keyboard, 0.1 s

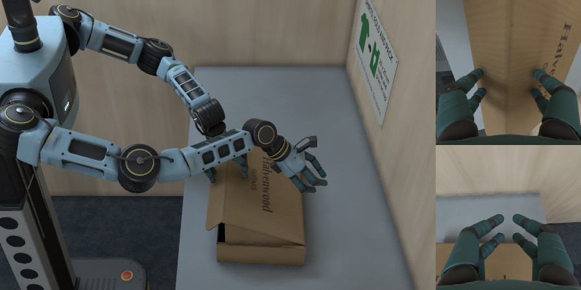R 245 973 969, 70 71 -4, -6 0 -100, 13, tips 18 -14 131, 19 15 131, -19 15 131, -19 -15 131. L 19 1078 1115, 24 97 -1, 97 -24 -4, 81, tips 18 48 131, 19 -48 131, -19 -48 131, -19 48 131. Base. Camera 1222, -1 66 75, 100 1 0

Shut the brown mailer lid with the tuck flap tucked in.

R> f7 L> x1
